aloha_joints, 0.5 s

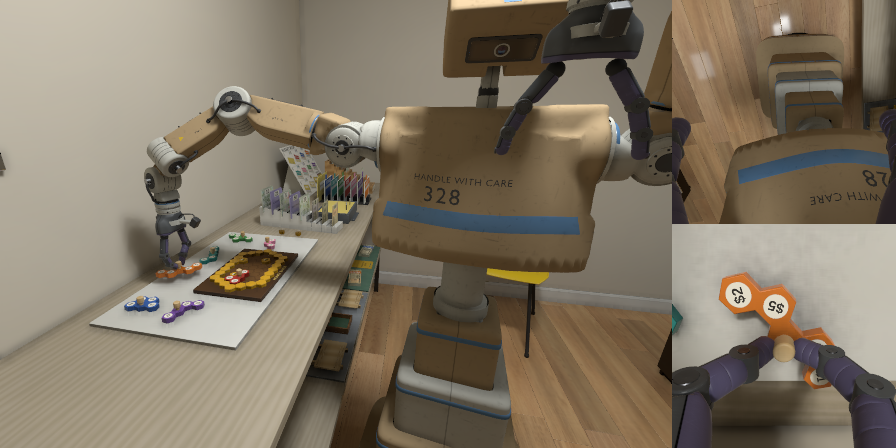R joints -1 109 -52 68 -42 36 71, 143 -745 57, 0 0 -100, 100 8 0, 9, tips 0 -13 146, 0 12 146. L joints 170 3 -119 95 -55 76 -84, 271 85 411, 0 0 -100, 0 -100 0, 126, tips 0 75 146, 0 -74 147. Torso joints 469. Base. Camera 771 -41 455, -89 -33 -33, -35 94 0
[2.962, 0.047, -2.083, 1.651, -0.960, 1.321, -1.469, 1.00, 0.000, 0.075, 0.146, 0.000, -0.074, 0.147, -0.019, 1.901, -0.901, 1.194, -0.739, 0.620, 1.239, 0.07, 0.000, -0.013, 0.146, 0.000, 0.012, 0.146, 0.469, 0.000, 0.000, 0.000]

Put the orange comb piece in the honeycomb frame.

[2.958, 0.048, -2.079, 1.655, -0.959, 1.316, -1.464, 1.00, 0.000, 0.075, 0.146, 0.000, -0.074, 0.147, 0.029, 2.121, -1.088, 1.491, -0.505, 0.613, 0.773, 0.00, 0.000, -0.001, 0.140, 0.000, -0.008, 0.137, 0.470, 0.000, 0.000, 0.000]
